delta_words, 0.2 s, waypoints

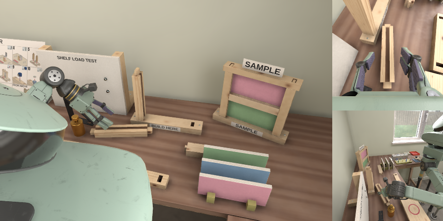R -237 622 765, 67 74 1, 1 0 -100, 66. Base. Camera 708, -1 61 79, 100 2 0

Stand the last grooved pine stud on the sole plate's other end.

R right 4 down 6 tipaway 0 B500500500
